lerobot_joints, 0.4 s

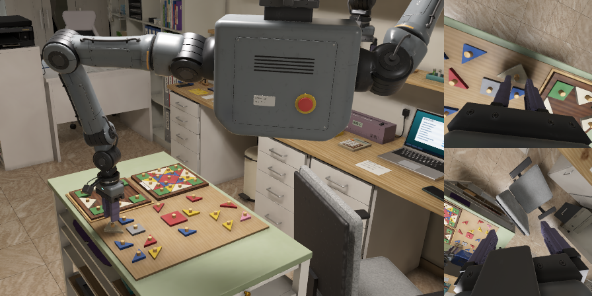R joints 140 29 -129 98 -75 40 149, 495 -219 531, 0 0 -100, 0 -100 0, 94. L joints 38 97 -109 110 -19 -14 57, 113 532 60, 0 0 -100, 57 82 0, 30. Torso joints 708. Base. Camera -1138 -34 866, 91 15 -39, 17 -99 2
{"right_j1.pos": 140.3, "right_j2.pos": 29.5, "right_j3.pos": -128.6, "right_j4.pos": 98.2, "right_j5.pos": -75.1, "right_j6.pos": 40.5, "right_j7.pos": 149.2, "right_grip.pos": 100, "left_j1.pos": 37.6, "left_j2.pos": 96.8, "left_j3.pos": -109.5, "left_j4.pos": 110.0, "left_j5.pos": -19.0, "left_j6.pos": -13.8, "left_j7.pos": 57.4, "left_grip.pos": 32, "t1.pos": 707.7, "forward.pos": 0.0, "left.pos": 0.0, "turn_left.pos": 0.0}

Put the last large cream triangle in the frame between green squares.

{"right_j1.pos": 140.4, "right_j2.pos": 29.4, "right_j3.pos": -128.6, "right_j4.pos": 98.2, "right_j5.pos": -75.1, "right_j6.pos": 40.5, "right_j7.pos": 149.1, "right_grip.pos": 100, "left_j1.pos": 37.1, "left_j2.pos": 95.7, "left_j3.pos": -110.0, "left_j4.pos": 109.3, "left_j5.pos": -17.9, "left_j6.pos": -14.2, "left_j7.pos": 57.6, "left_grip.pos": 32, "t1.pos": 707.6, "forward.pos": -0.1, "left.pos": 0.0, "turn_left.pos": 0.0}
